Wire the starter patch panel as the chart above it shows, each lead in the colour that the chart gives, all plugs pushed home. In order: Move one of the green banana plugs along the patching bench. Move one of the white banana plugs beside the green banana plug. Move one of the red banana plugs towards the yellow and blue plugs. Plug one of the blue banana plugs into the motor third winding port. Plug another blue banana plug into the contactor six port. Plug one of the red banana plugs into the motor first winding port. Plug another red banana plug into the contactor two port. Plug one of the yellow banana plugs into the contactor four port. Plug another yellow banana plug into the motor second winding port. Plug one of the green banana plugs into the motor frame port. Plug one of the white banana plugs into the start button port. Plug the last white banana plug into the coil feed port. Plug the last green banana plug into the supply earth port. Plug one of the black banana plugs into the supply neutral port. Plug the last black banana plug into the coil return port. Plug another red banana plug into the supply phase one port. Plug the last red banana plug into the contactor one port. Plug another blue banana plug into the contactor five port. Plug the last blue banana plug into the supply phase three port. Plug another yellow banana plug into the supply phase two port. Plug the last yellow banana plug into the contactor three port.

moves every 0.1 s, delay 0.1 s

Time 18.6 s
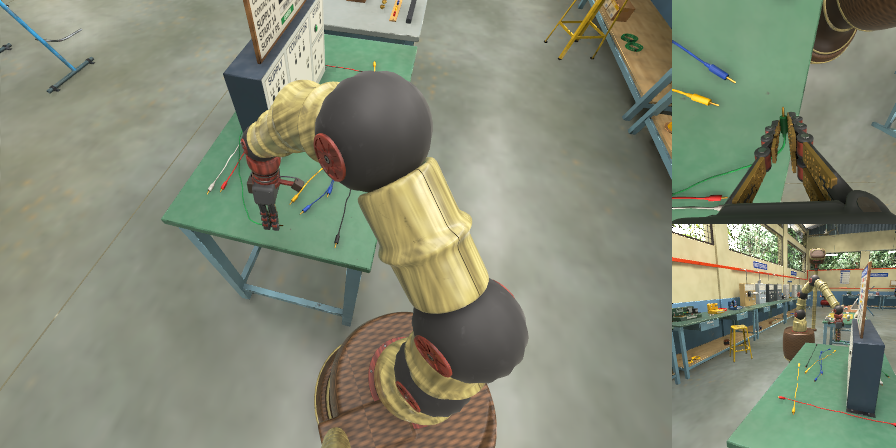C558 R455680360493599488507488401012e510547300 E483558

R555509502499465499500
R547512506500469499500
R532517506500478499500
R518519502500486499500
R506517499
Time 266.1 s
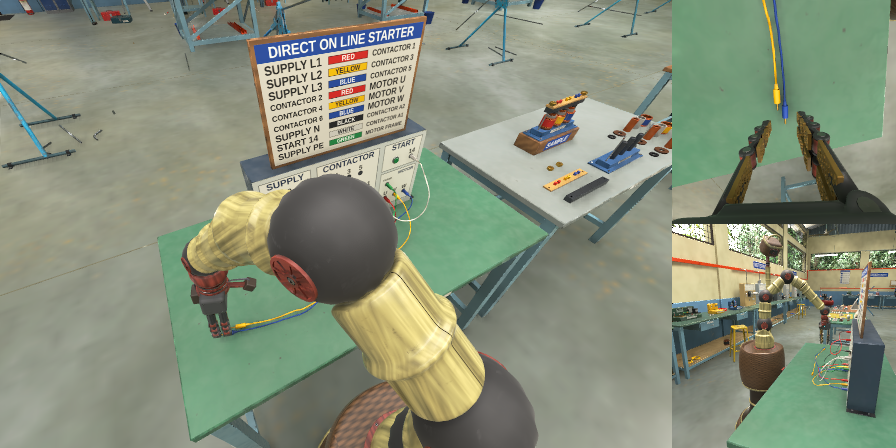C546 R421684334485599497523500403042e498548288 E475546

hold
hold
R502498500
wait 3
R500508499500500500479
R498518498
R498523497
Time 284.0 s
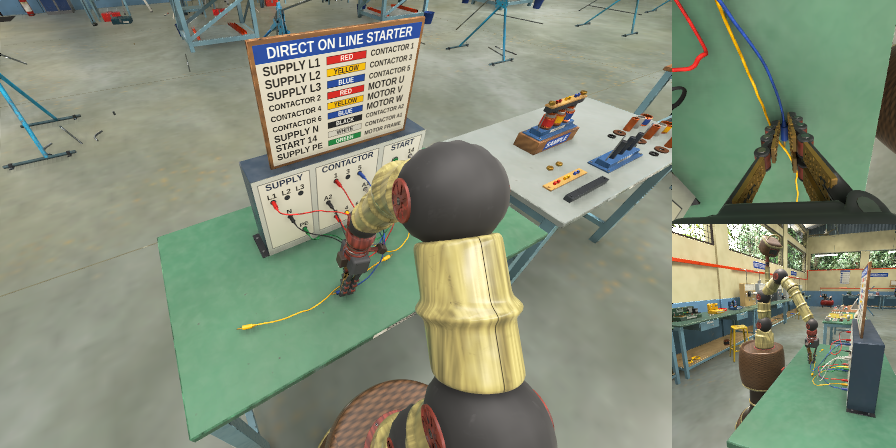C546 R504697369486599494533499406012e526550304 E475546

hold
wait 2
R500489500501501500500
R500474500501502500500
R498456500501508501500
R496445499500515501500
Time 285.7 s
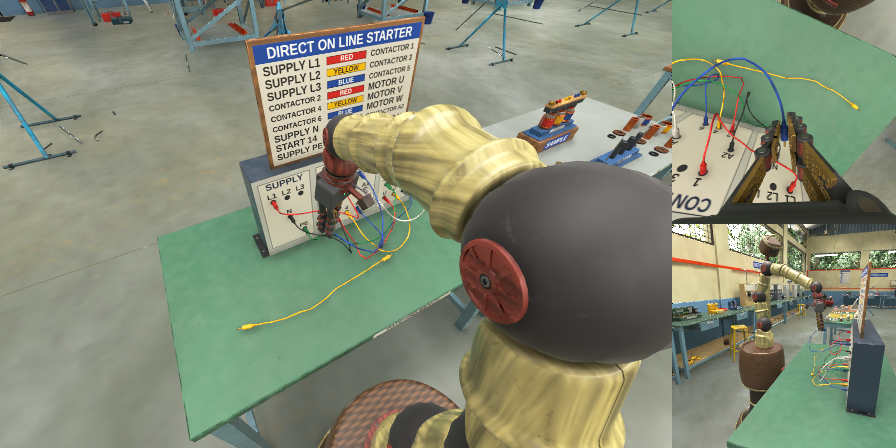C546 R490632380488598514427501432012e528535277 E475546

R476510551501520500500
R479524545501510501500
R485526534501504501500
R489519525
R493510517
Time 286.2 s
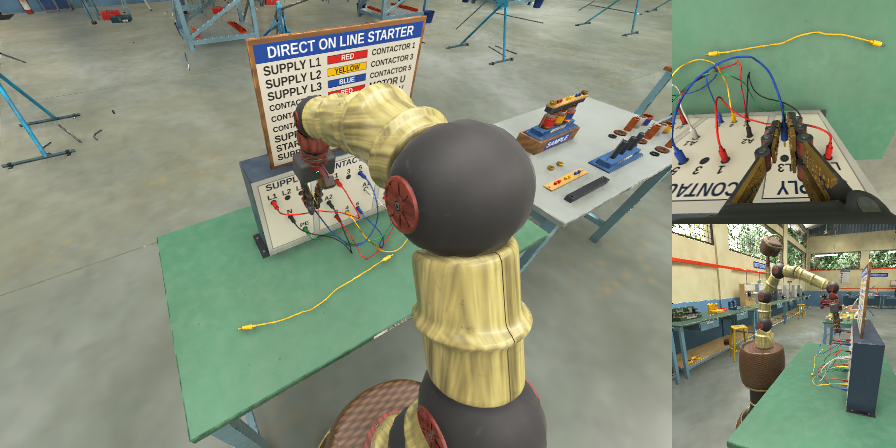C546 R480639401492598516412501453012e521541296 E475546

R495505512
R497500508
R498500505
hold
hold
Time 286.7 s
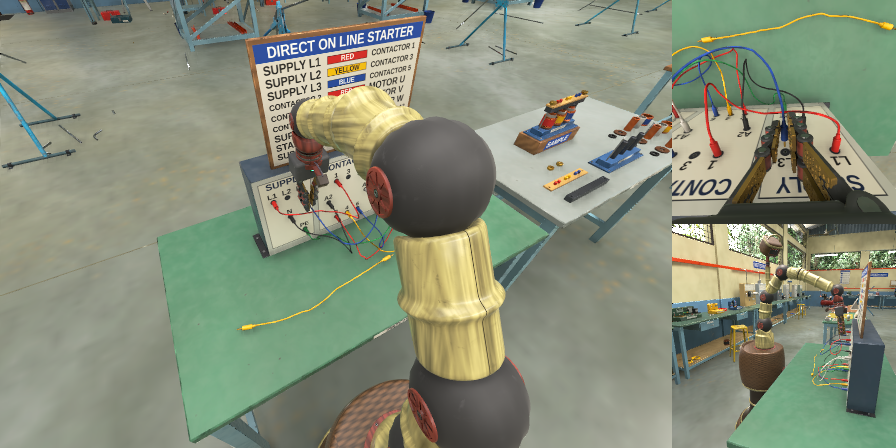C546 R477641407492598517412501453012e519543300 E475546

hold
hold
R501498500
hold
hold
hold
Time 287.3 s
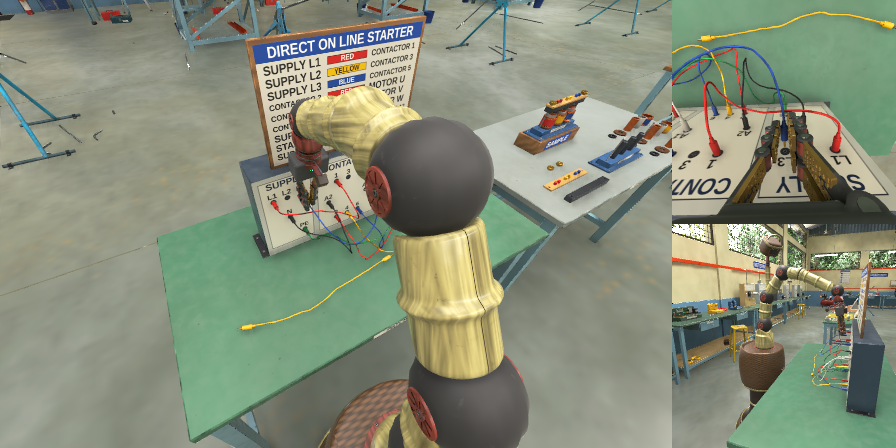C546 R477641407492598517412501453012e519543301 E475546

hold
hold
R502499499
R503499500
hold
hold
R501498499
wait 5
R500498500500499500500
R499498500500497500500
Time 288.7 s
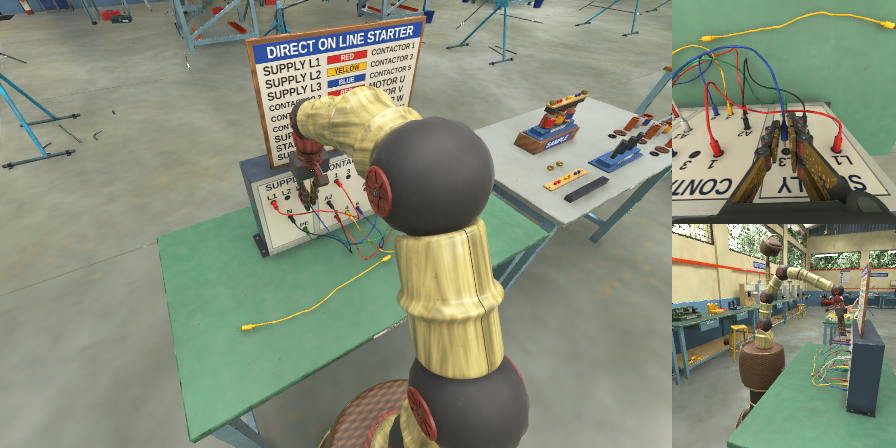C546 R477641407492598517412501453012e519543301 E475546

R498497501500496500500
R498498503
R498498504
R498499504
R499498503
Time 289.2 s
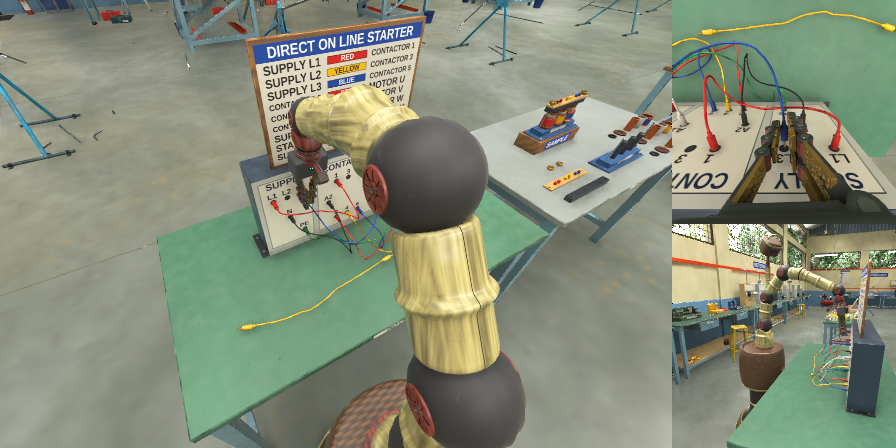C546 R476641409492598517414501449012e518543303 E475546

R499498503
R499497504
R497498505
R497498505
R497497505501500501500
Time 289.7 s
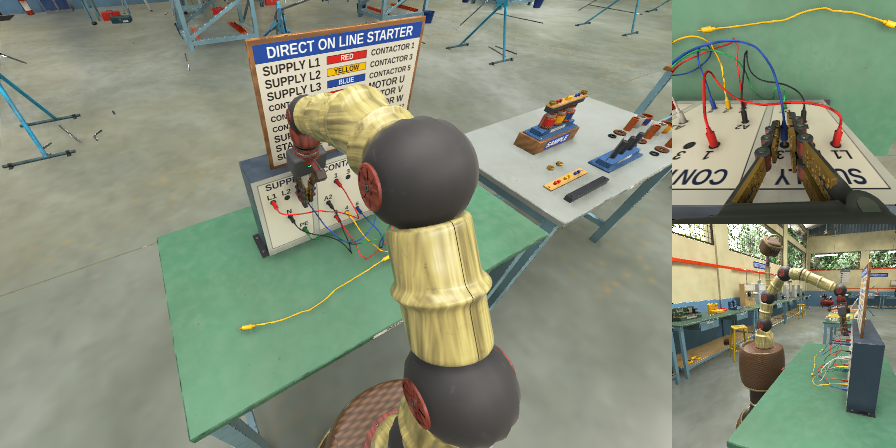C546 R475641411492598516414501450012e517544305 E475546

R497497504
R497497505
R496496506
R496496507
R496497508
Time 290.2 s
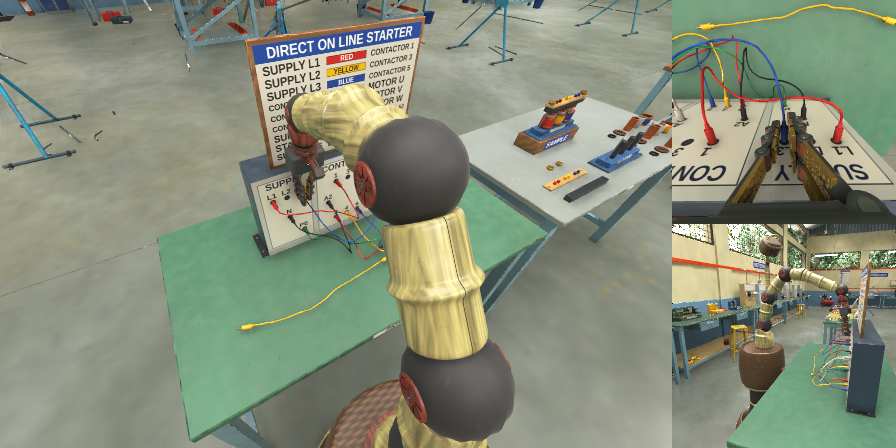C546 R474641413492598516414501450012e516546308 E475546

R496497507
R501498499501500501500
hold
hold
R501497499501500500500
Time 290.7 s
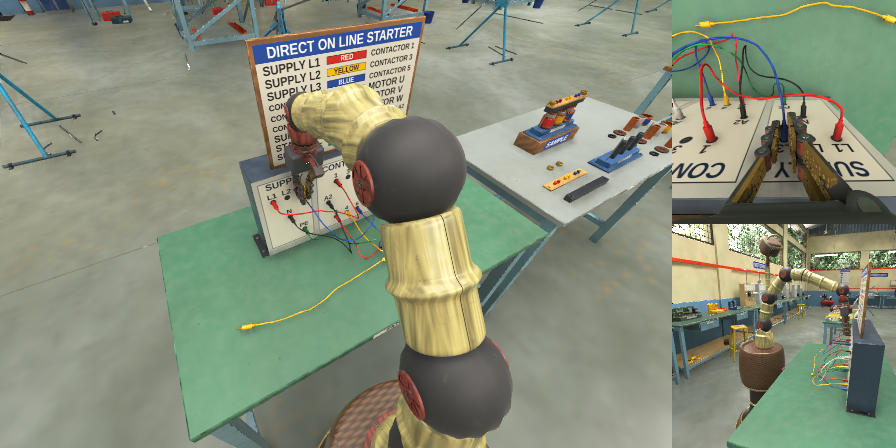C546 R474641413491598516414501450012e516545307 E475546

hold
hold
R501497499501500501514
R501497499501500501509
hold
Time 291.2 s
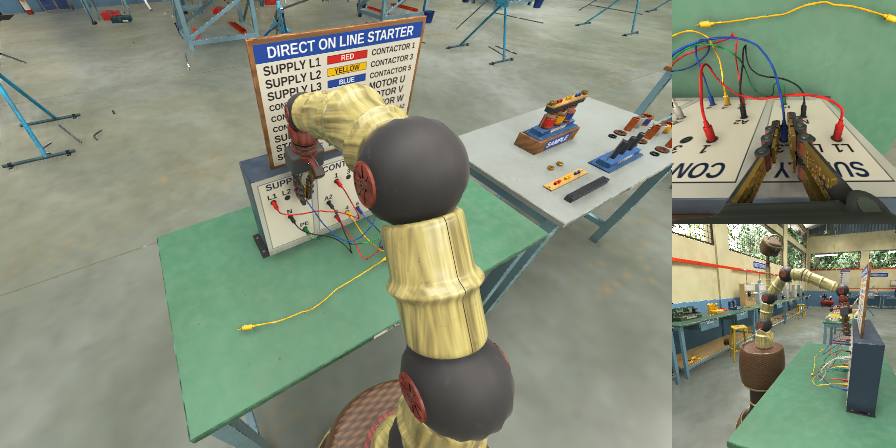C546 R474641413491598516414501450012e517545306 E475546

hold
hold
hold
R501498499
hold
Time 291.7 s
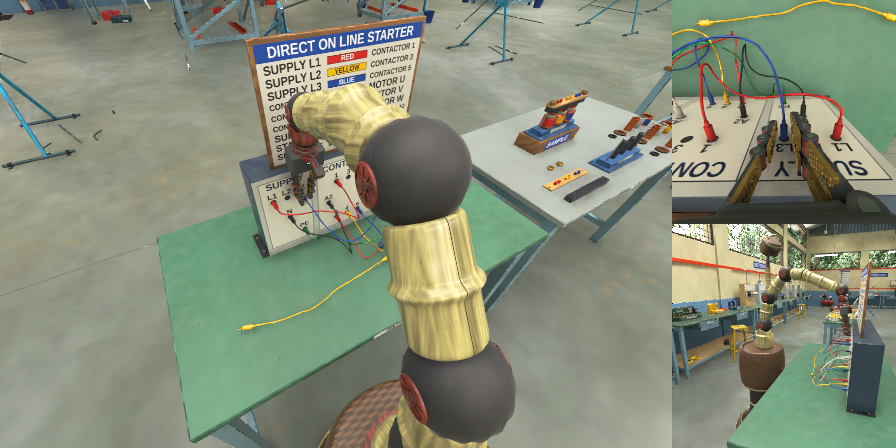C546 R474640413491598517414501450021e517545306 E475546

hold
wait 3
R504490493
R506481486500498500500
R505474476500495500500
R501476467500490500500
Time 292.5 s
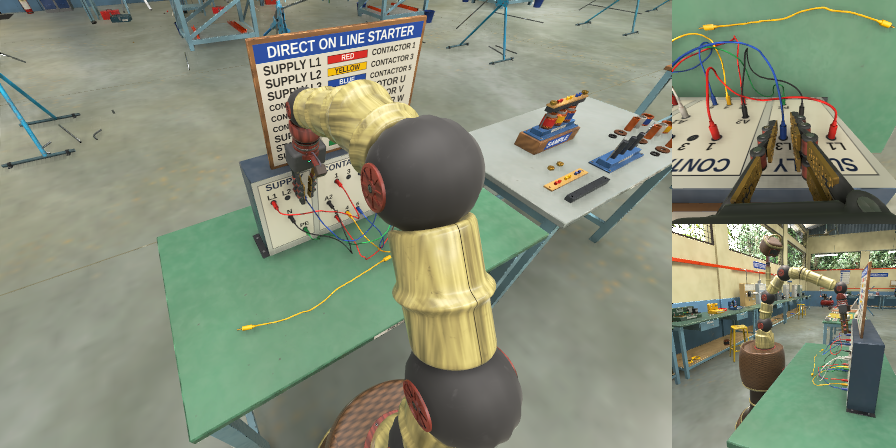C546 R475635408491598517415501447021e519542300 E475546

R493483456500483500500
R486491446499476499521
R479502442499471499500
R474512444498469499500
R470523449498469500500
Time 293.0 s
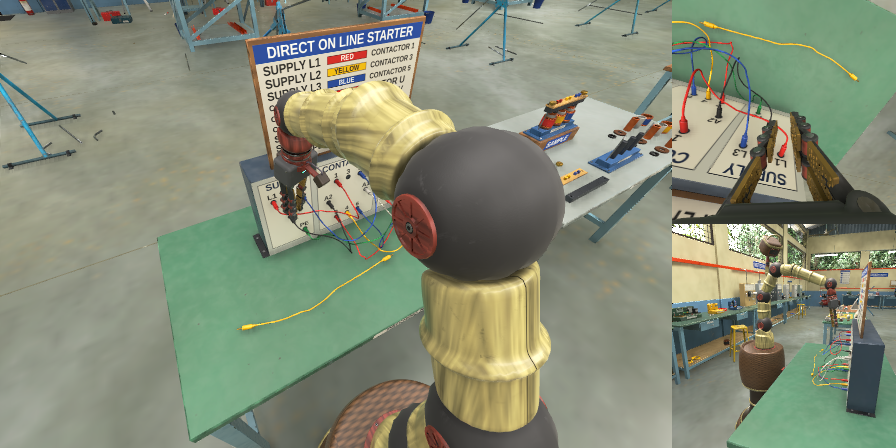C546 R467632383486598512444502417025e522537284 E475546

R468530454498470500500
R468535457498470500500
R468537458499471500500
R468538459499472500500
R469539459499473500500
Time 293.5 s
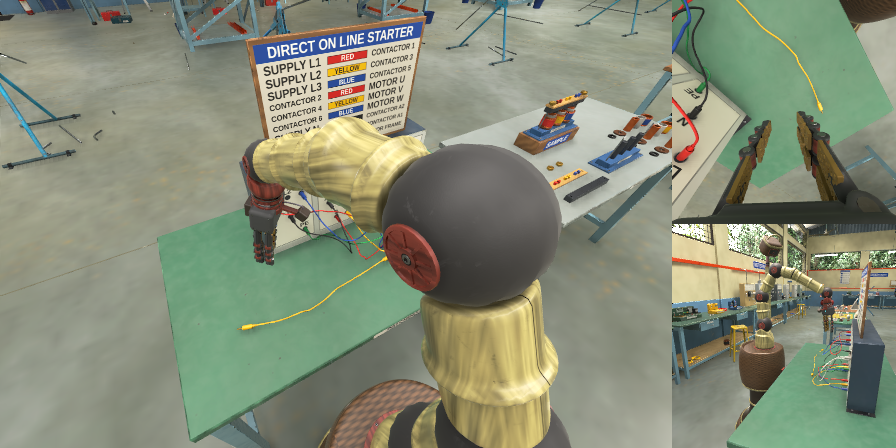C546 R450650361484599503491501400042e518538282 E475546

R471542462499476500500
R474545464499481500500
R478546467499487501500
R482545471500492501500
R487538478
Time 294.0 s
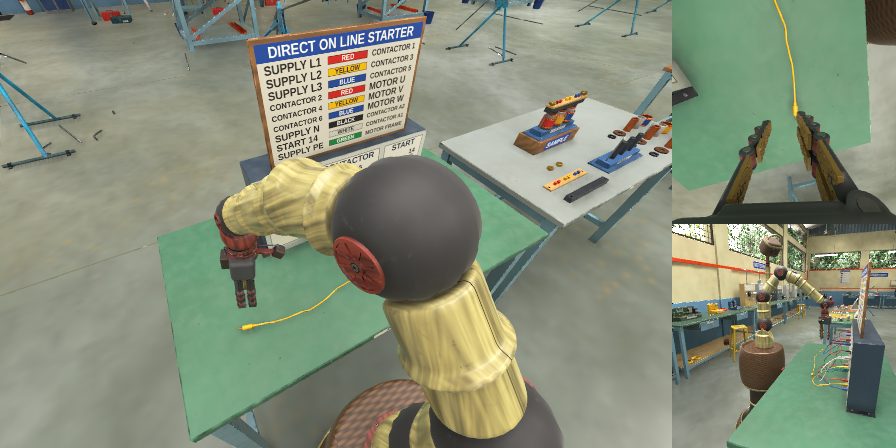C546 R437673344485599497521500402042e509543286 E475546

R492530484
R495520490
R498513493
R499506496
R499503497
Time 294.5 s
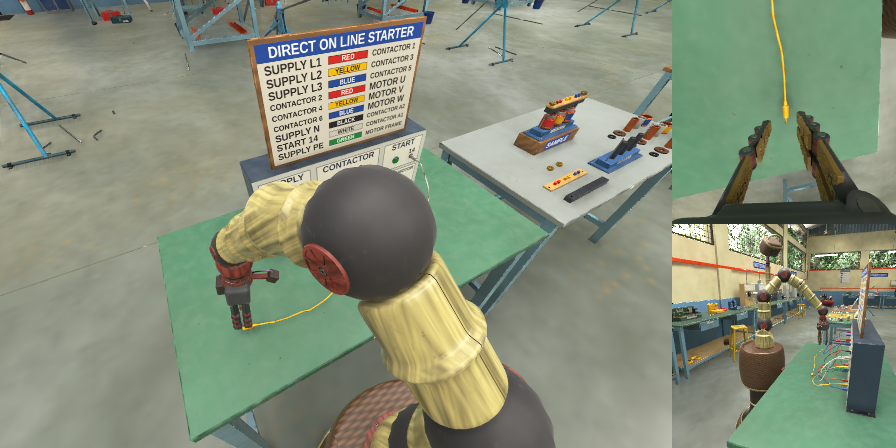C546 R434683339485599497522501402042e504546288 E475546

R500501498
hold
hold
hold
R507509501500500500479
R512519502
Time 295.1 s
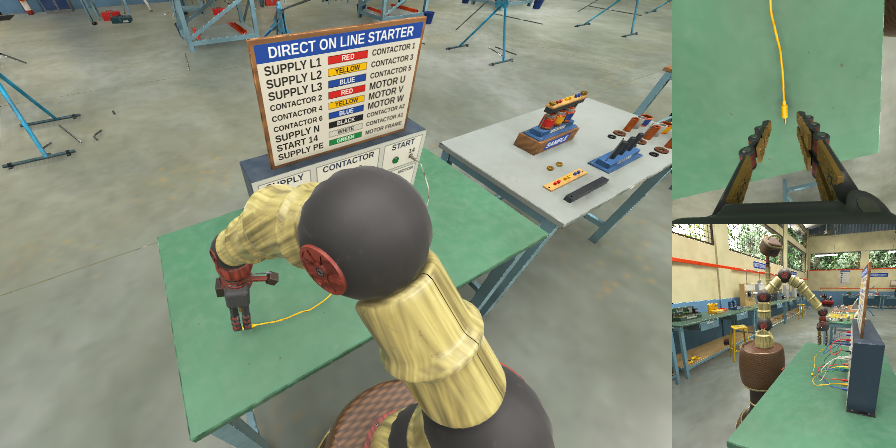C546 R433684339485599497522501402042e504547289 E475546

R513526501499500500500
R509523501
R505519501
R503513500
R501506499
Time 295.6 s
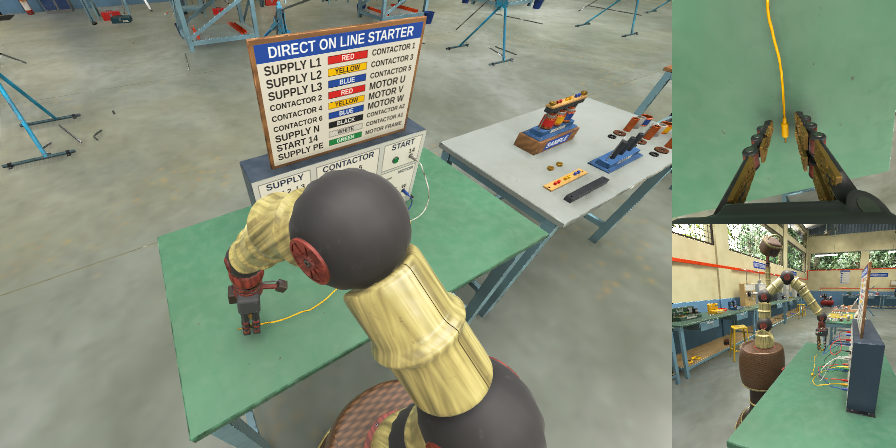C546 R437696340485599496522500402027e500551293 E475546

hold
R501501500500500500485
hold
hold
hold
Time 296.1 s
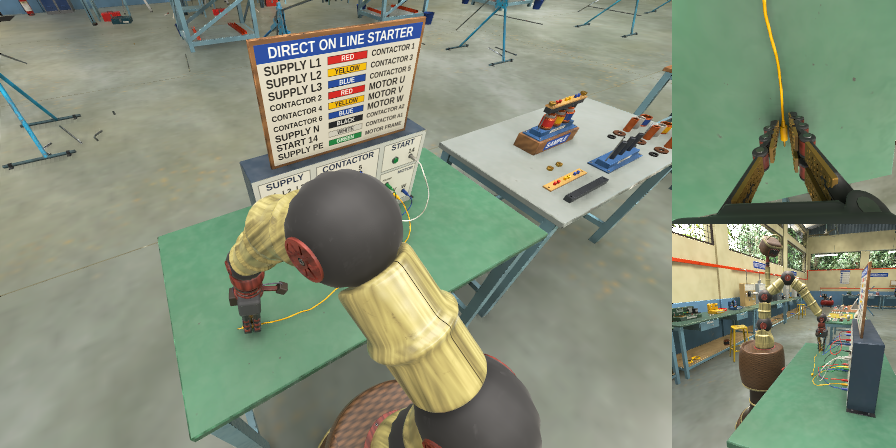C546 R437697340485599496522499402012e500551294 E475546

hold
hold
hold
hold
R501487499
R502472495501500501500
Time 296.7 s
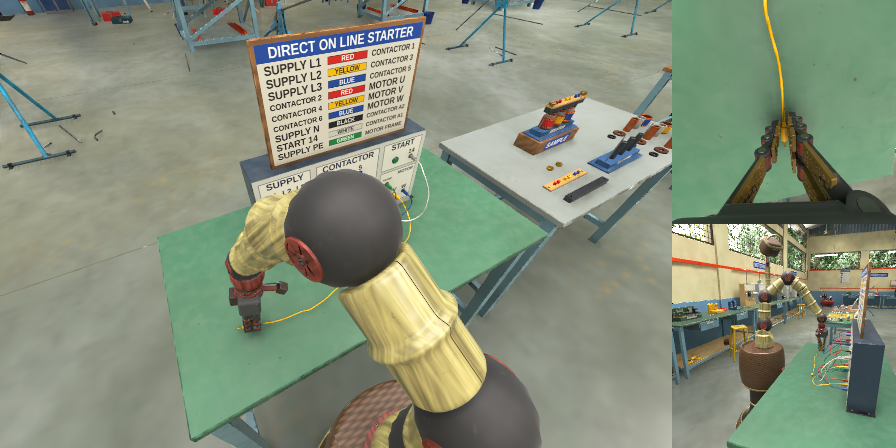C546 R438696339485599496522499402012e501550293 E475546

R502457483501503501500
R504451468500506500500
R504452455500509500500
R504456447499511500500
R504460444499512500500
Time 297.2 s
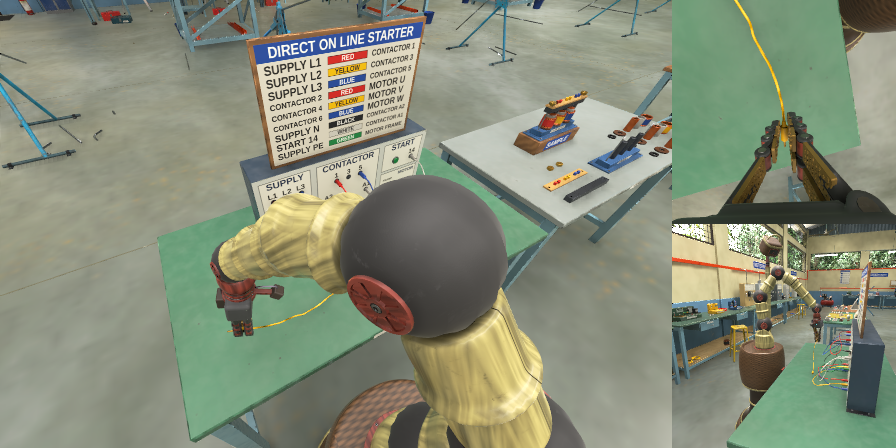C546 R438674323483599500510501401012e516540275 E475546

R504460444499512499500
R504460444499512500500
R504460443498512500500
R504460443498512500500
R505459443498512500500
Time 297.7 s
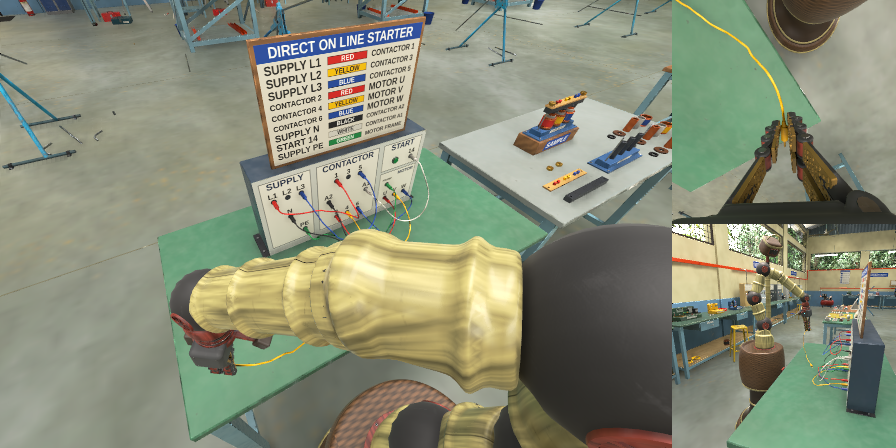C546 R439654295483598504489502401012e537536260 E475546

R506457446499514500500
R509455456499516500500
R514460490499520500500
R519469528498522500500
R519483555498519500500
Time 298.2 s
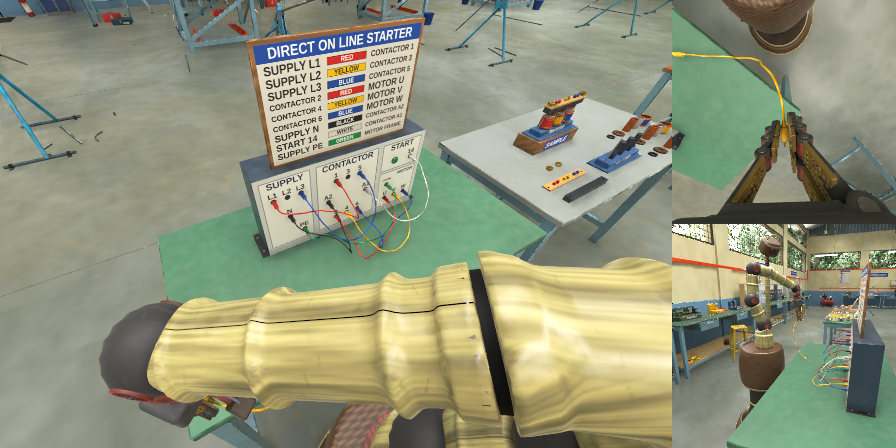C546 R444635284483598507460500408012e554536258 E475546

R517493565500515500500
R516499568502513499500
R516499568503513499500
R517498568502513499500
R518498568502513500500
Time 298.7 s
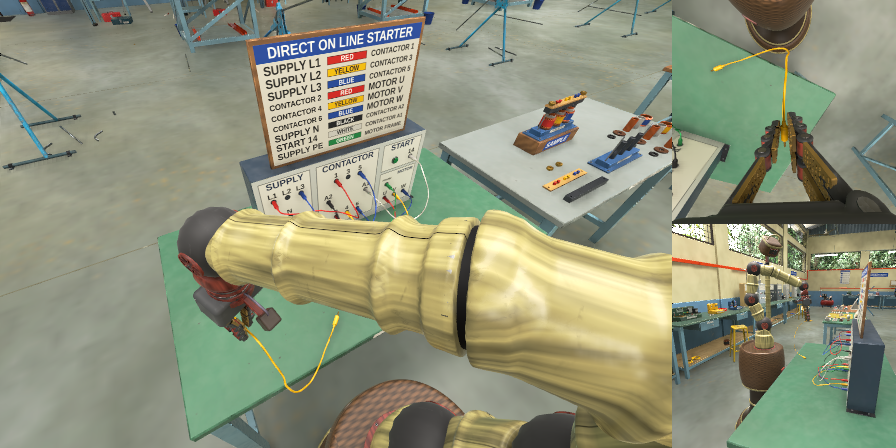C546 R453634317485598510439499420012e546535254 E475546

R518498568502513500500
R518498568503513499500
R518496568502512499500
R518495568502512499500
R519492568502512500500
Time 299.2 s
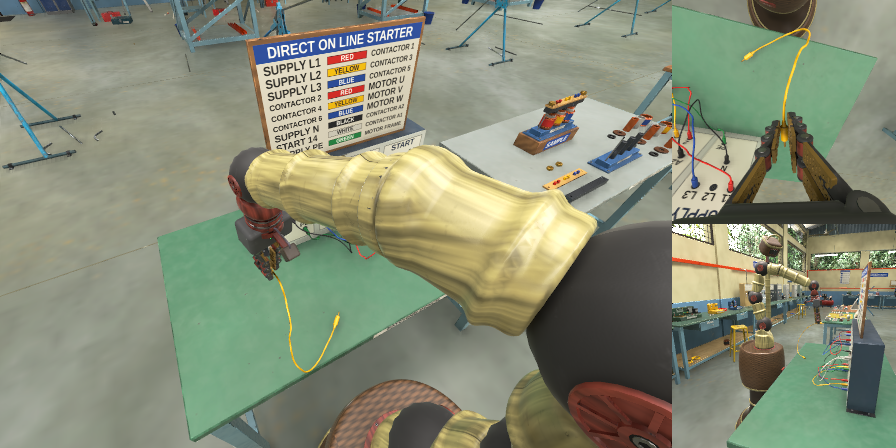C546 R461633350488598513424500435012e533534263 E475546

R520491567502513500500
R520491567502512500500
R519496566502511499500
R513509564502508499500
R506522558502505499500
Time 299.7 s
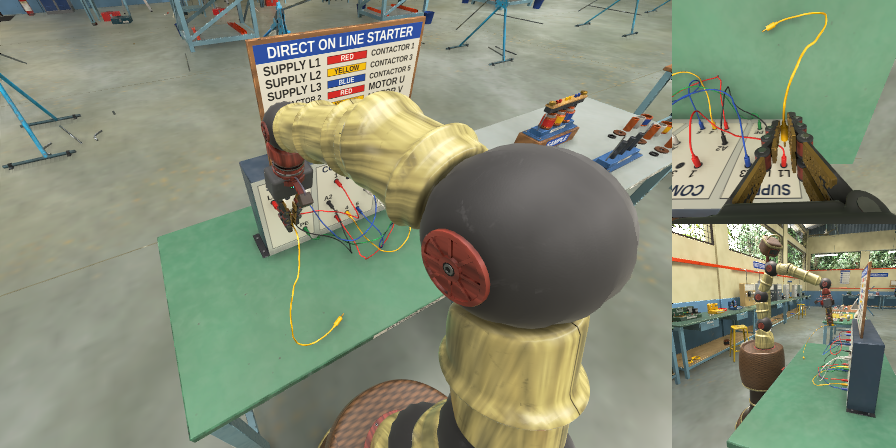C546 R469632383491598516413500450012e523536282 E475546

R500526547
R497521535
R497512523
R497505516501500501500
R497501510
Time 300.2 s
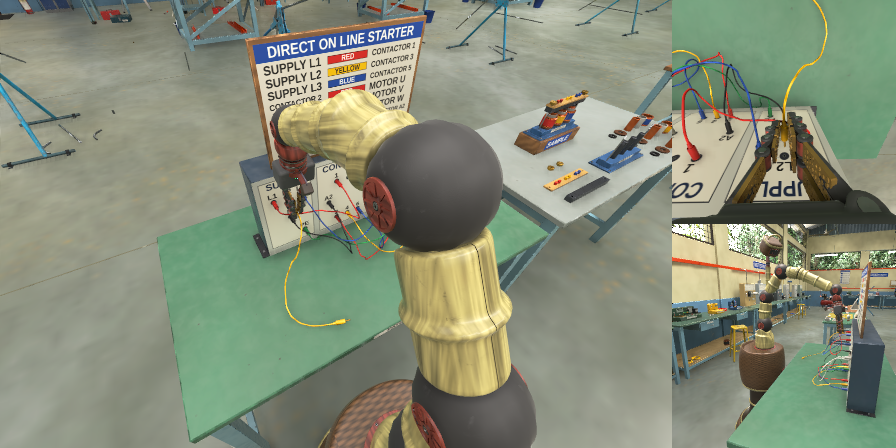C546 R468641399492598517412501452012e517541296 E475546

R498499506
hold
hold
R501498500
R501499500
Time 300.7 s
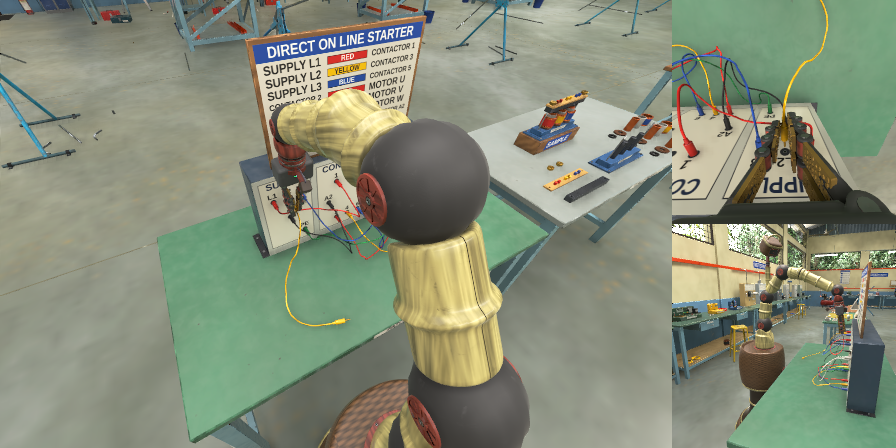C546 R467641401491598518412501452012e517542298 E475546

R501499500
hold
hold
hold
hold
hold
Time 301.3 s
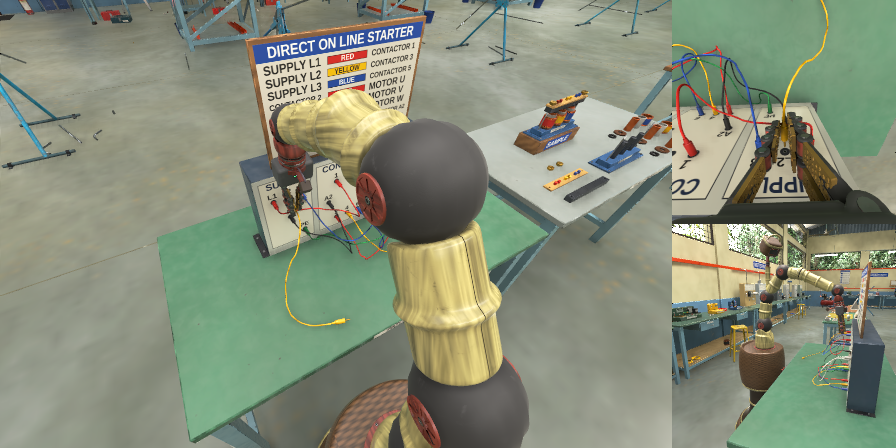C546 R467641401491598517412501452012e516542298 E475546

hold
R500498500
R499498502
R498498504
R498498505
R498498505
R499498504
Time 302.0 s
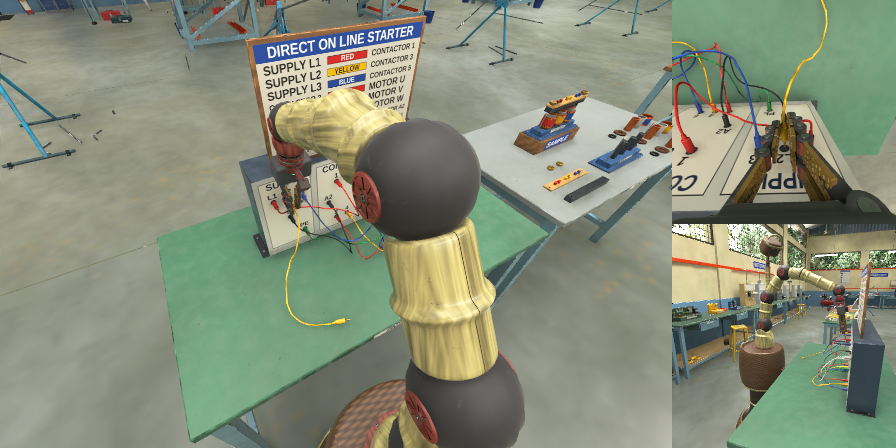C546 R466641403492598517412501452012e515542300 E475546

R499498504
R499497505
R498497505
R497497506
R497497506
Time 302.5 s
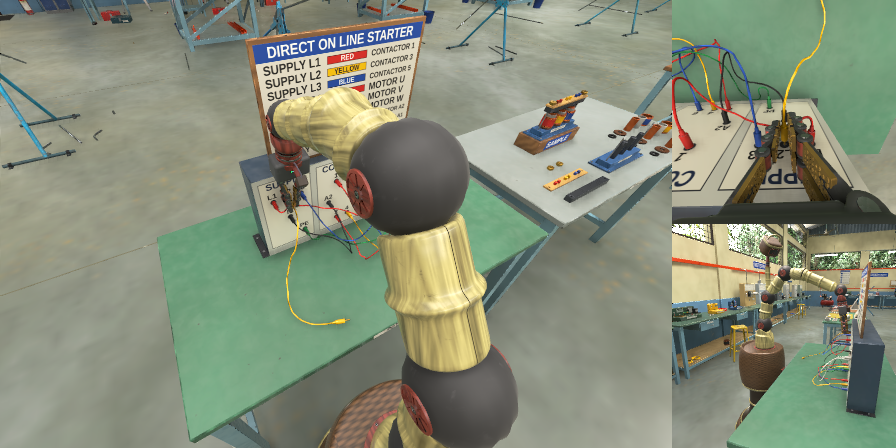C546 R465641406492598517412501452012e514544303 E475546

R498496506
R497496506
R496496508
R496497509
R496497508
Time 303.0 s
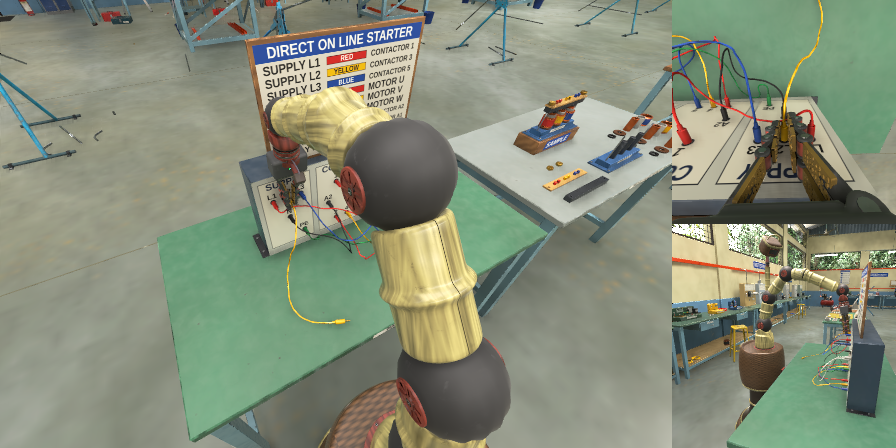C546 R463641408492598516412501452012e512545306 E475546

R501498500501500501500
hold
hold
hold
hold
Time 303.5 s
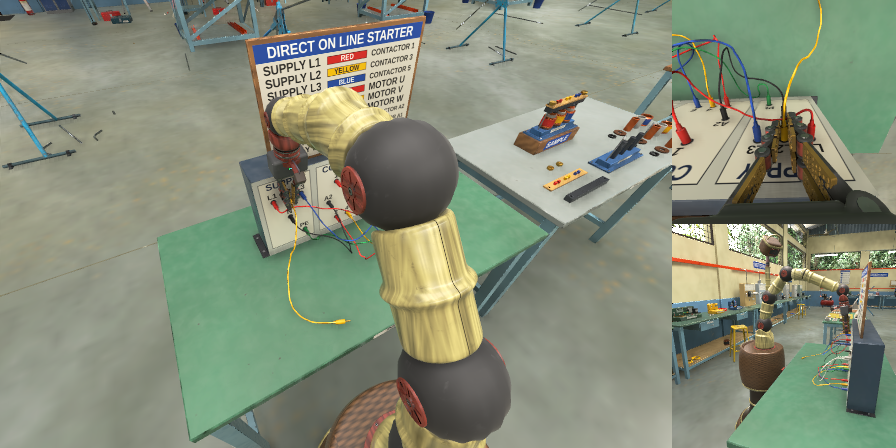C546 R464641408492598516412501452012e513545305 E475546

hold
R501496499502500501514
R501496499502500501509
hold
hold
R502499498
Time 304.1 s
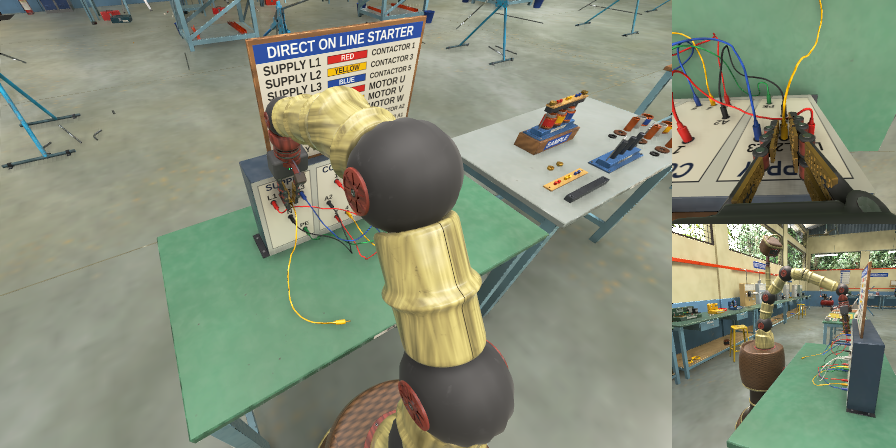C546 R464640407491598518412501452022e514544303 E475546

hold
hold
hold
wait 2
R505489493500501500500
R509480486500503500522
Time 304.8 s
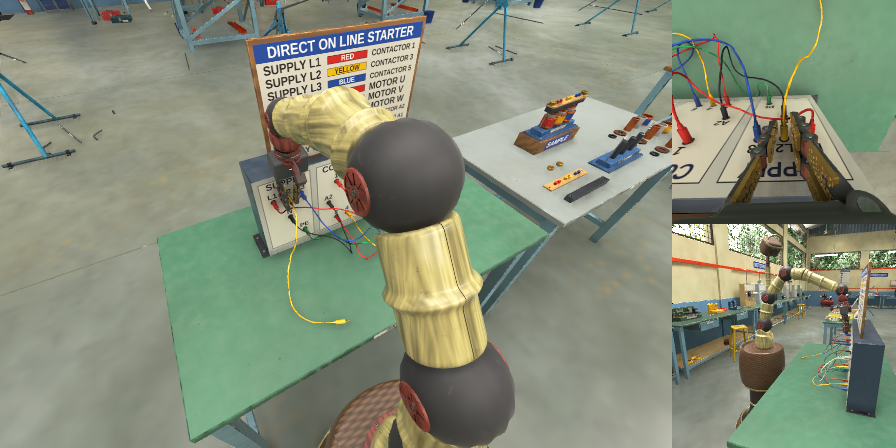C546 R465640406492598517412501452021e515543302 E475546

R514480477500511500500
R517492470500521500500
R519506467499531499500
R520515466499537499500
R521519466498540500500
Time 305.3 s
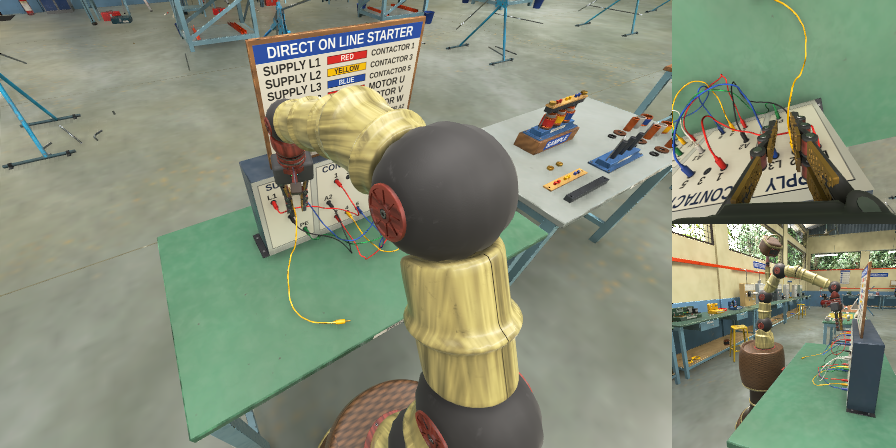C546 R472638393499598519400501490021e519539290 E475546

R521519465499540500500
R522518465499540500500
R521519464499540500500
R521519465499541500500
R521519465499540500500
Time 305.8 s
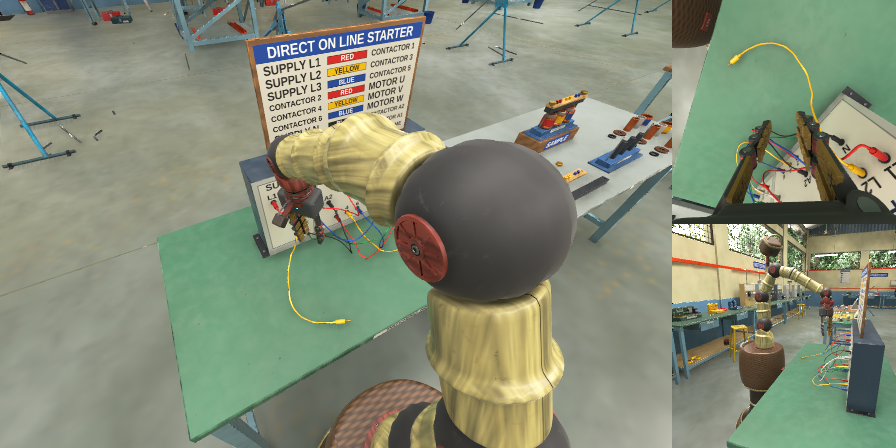C546 R482648375510598515418500557043e522537281 E475546

R521519465499540501500
R521520464499540501500
R522524462499540501500
R523531460499538500500
R522540461499530500500
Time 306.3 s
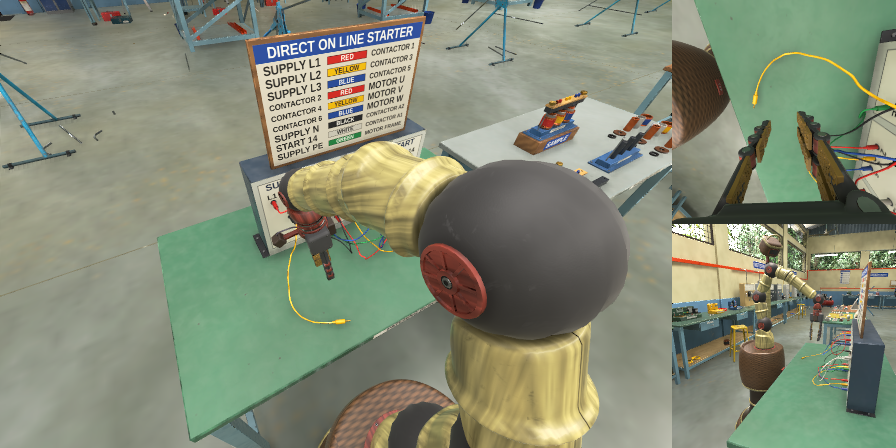C546 R492661357515599504474500596043e526538276 E475546

R521546464500520500500
R517543471500510500500
R512534479
R508523487
R506515491
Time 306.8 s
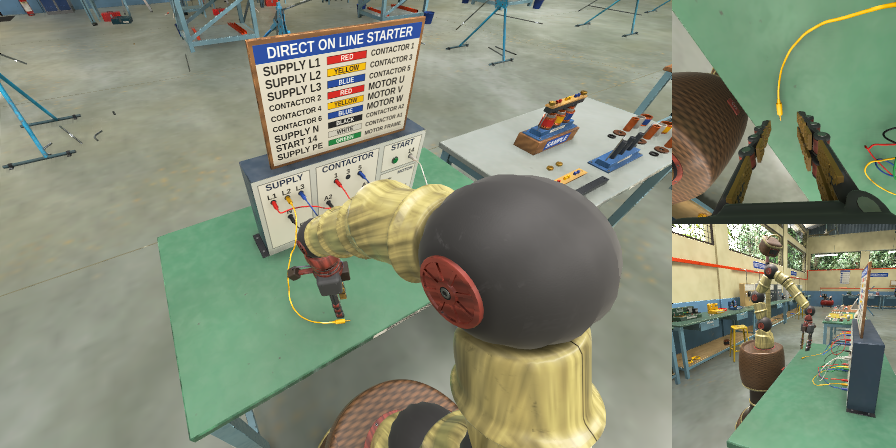C546 R499681344516599501492500600043e525540277 E475546

R504508494
R503504497
hold
hold
hold
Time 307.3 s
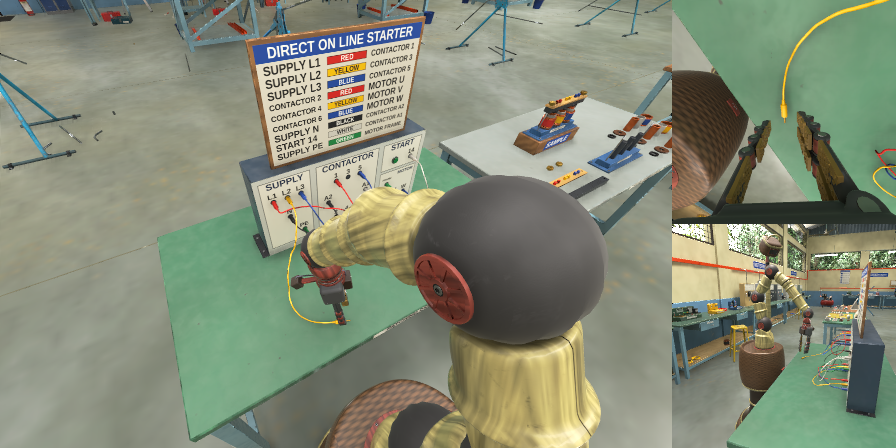C546 R500684342516599501492500600043e525541277 E475546

R495509498500500501479
R489520498500499501500
R489526498500498500500
R492524500
R497519499
R500513499
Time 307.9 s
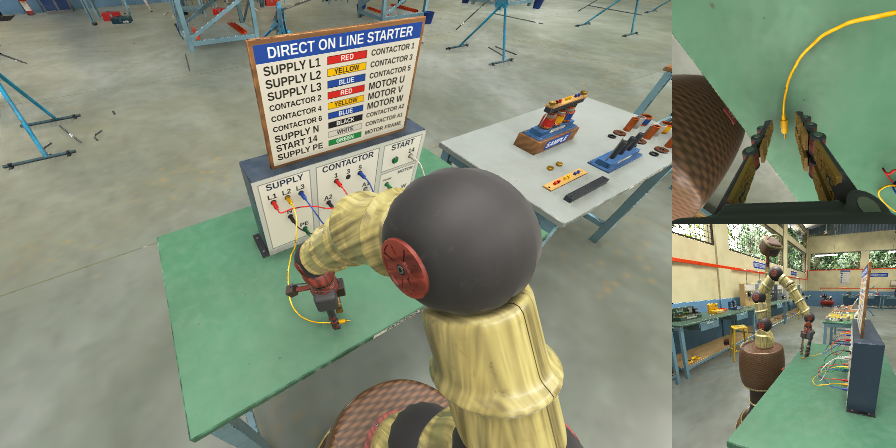C546 R496695342516599501490501600027e519545286 E475546

R502506499
hold
R501501499500500501485
hold
R501501499
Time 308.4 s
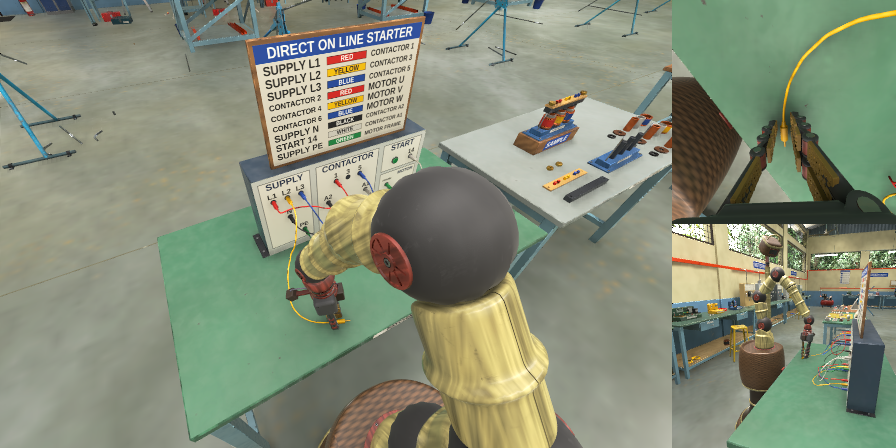C546 R495697342515599502490500600021e518545286 E475546

hold
hold
hold
hold
hold
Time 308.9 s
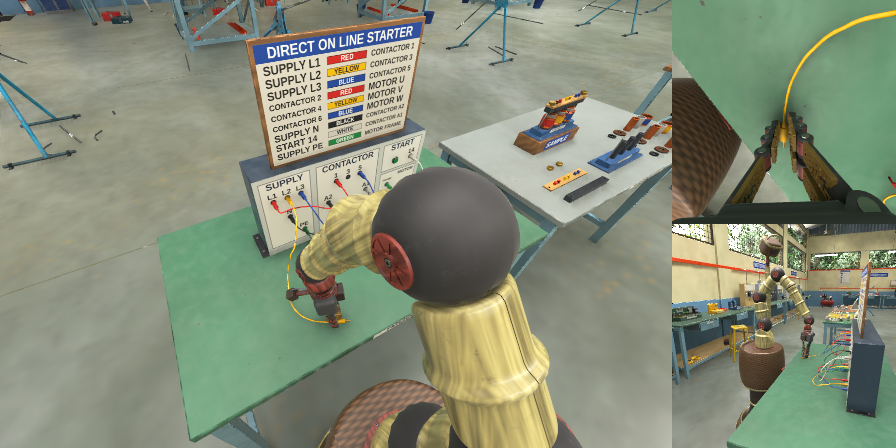C546 R495697342515599502490499600012e518545286 E475546

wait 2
R503488499499499499500
R504475502499497499500
R506459510500491500500
R511452517500483500500
R516450527500474500500
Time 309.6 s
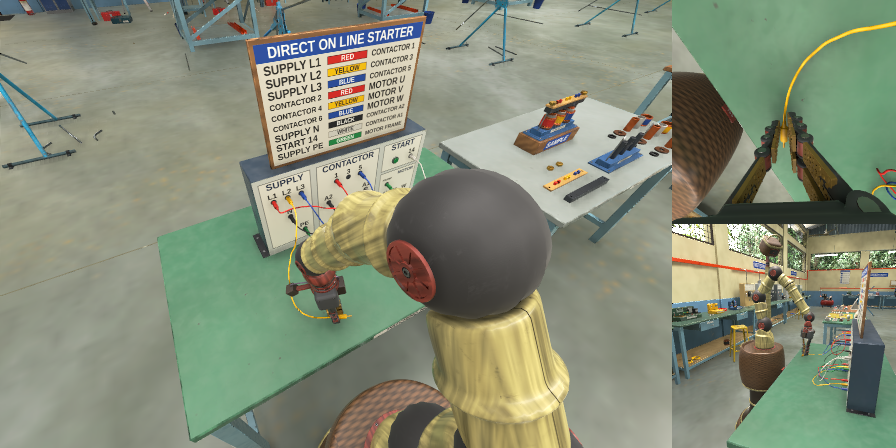C546 R497686344515599503482500598012e524541278 E475546

R521452535500467499500
R522454539500463498500
R522454540500462498500
R522455539501462499500
R523455538501462499500
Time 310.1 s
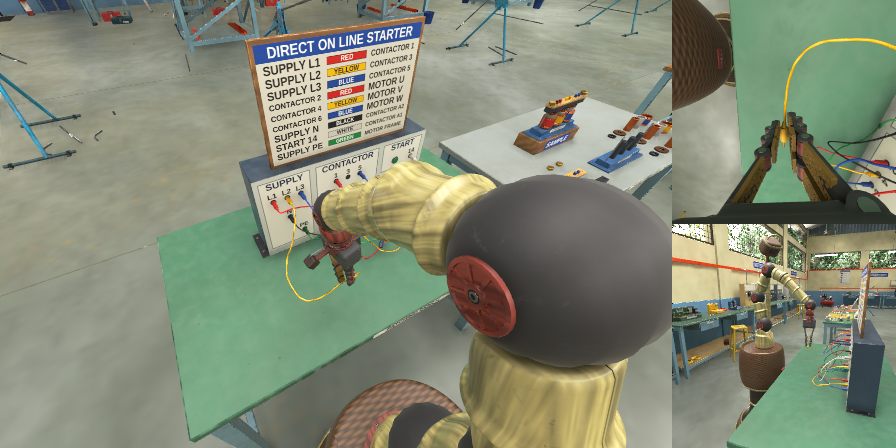C546 R507663362511599511430500571012e530537272 E475546

R523455538501463499500
R521455539501463499500
R519457541502462499500
R517460542502462500500
R512464545502462500500
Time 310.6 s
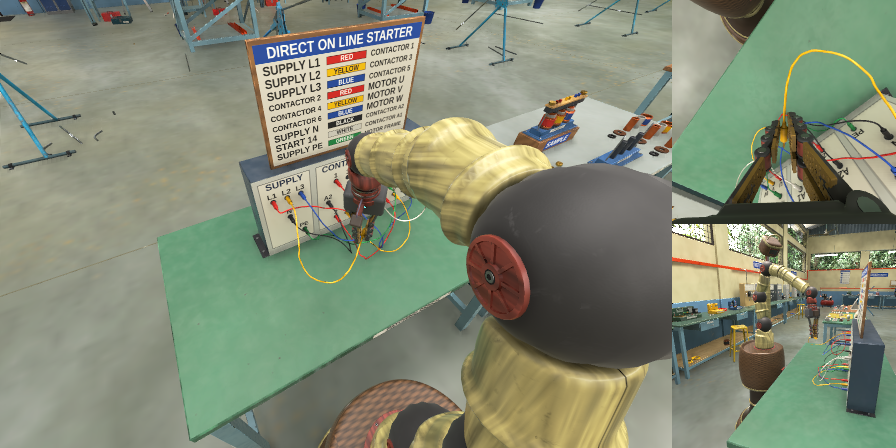C546 R517641382502598518401500513012e532535274 E475546

R507470549501463500500
R500481555501466500500
R496495558502471500500
R495513555502481500500
R495525548502490500500
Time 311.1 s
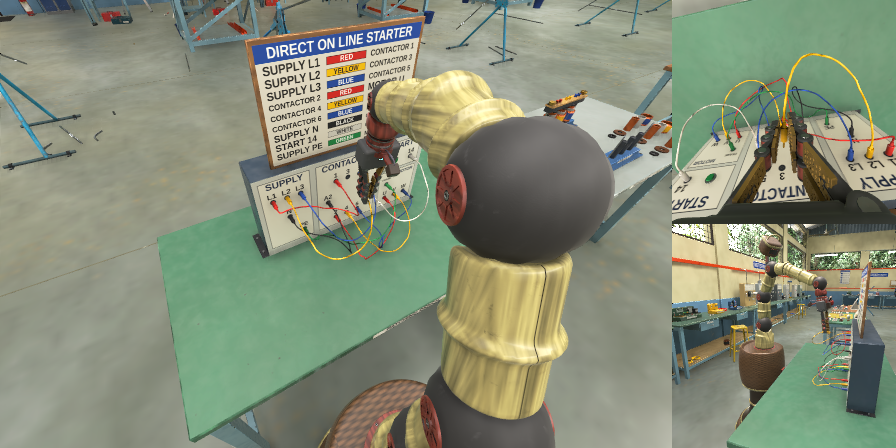C546 R518632409492598517410500457012e531540298 E475546

R495525537
R493517527
R493508517
R493503510
R495500507
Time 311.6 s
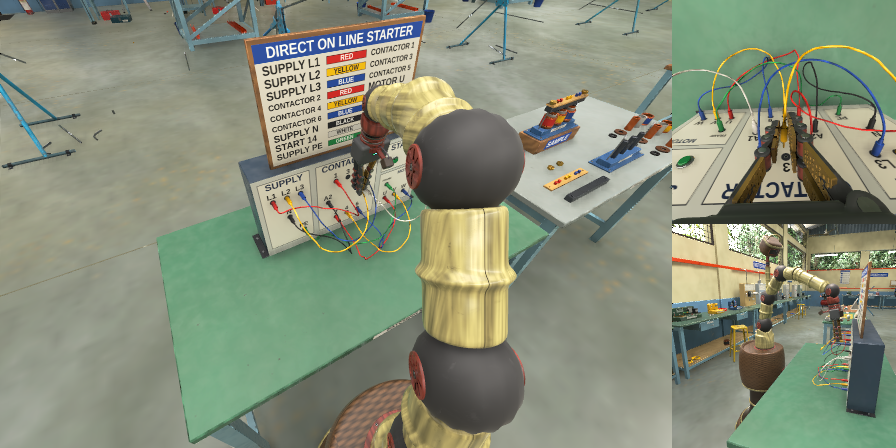C546 R516641424491598517412501452012e530546311 E475546

R497500504
hold
hold
hold
hold
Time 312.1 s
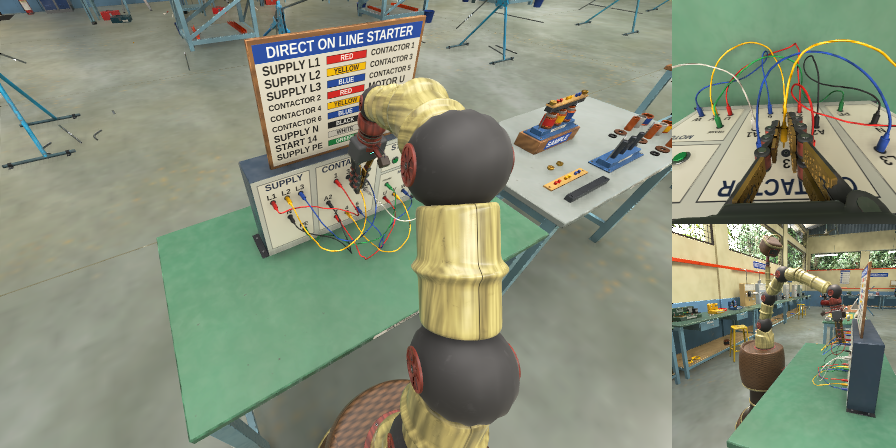C546 R515642426491598518412501452012e530546312 E475546

R499498499
hold
hold
hold
hold
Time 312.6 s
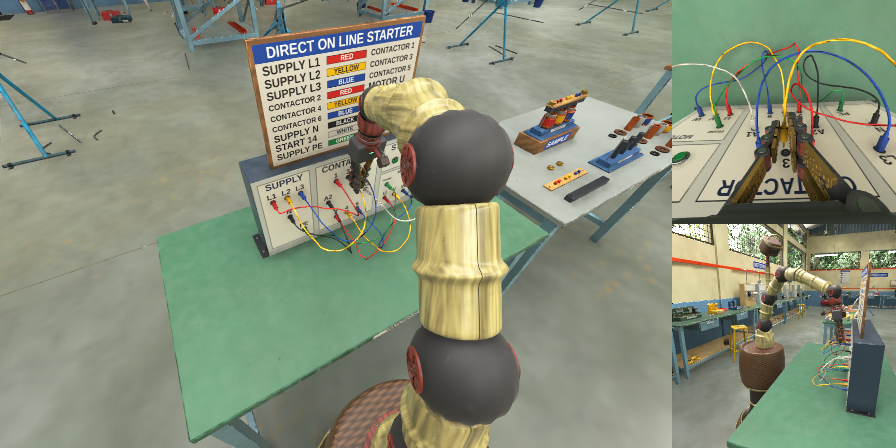C546 R515642427491598518412501452012e529546312 E475546

hold
hold
R499498498
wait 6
R499498500
R498497502
R498497504
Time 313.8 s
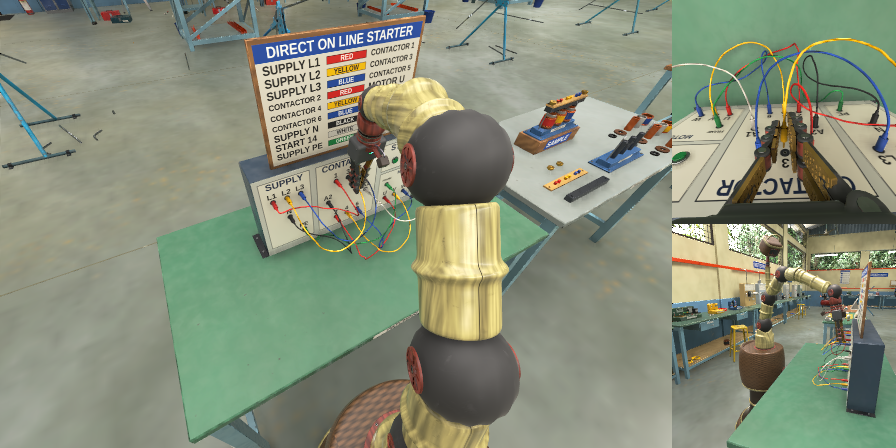C546 R514642427491598518412501452012e529546313 E475546

R497498504
R497499504
R497499504
R497498504
R497497504
